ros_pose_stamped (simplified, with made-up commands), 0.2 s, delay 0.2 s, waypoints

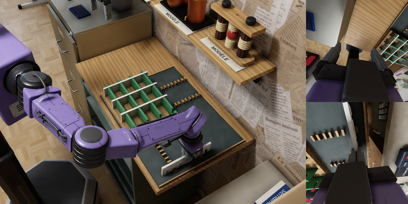R 385 -628 48, 0 0 -100, -23 -97 0, 7. L 537 40 284, 0 0 -100, 0 -100 0, 94. Base. Camera -134 -987 1019, 47 49 -74, 72 -69 0
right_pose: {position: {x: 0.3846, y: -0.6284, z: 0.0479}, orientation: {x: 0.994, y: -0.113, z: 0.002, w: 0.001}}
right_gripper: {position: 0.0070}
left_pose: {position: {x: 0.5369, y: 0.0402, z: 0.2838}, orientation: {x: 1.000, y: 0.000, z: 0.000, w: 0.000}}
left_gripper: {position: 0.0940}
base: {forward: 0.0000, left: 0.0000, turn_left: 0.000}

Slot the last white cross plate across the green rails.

right_pose: {position: {x: 0.3858, y: -0.6198, z: 0.1101}, orientation: {x: 0.993, y: -0.116, z: -0.003, w: 0.000}}
right_gripper: {position: 0.0000}
left_pose: {position: {x: 0.5367, y: 0.0402, z: 0.2838}, orientation: {x: 1.000, y: 0.000, z: 0.000, w: 0.000}}
base: {forward: 0.0002, left: 0.0000, turn_left: 0.000}
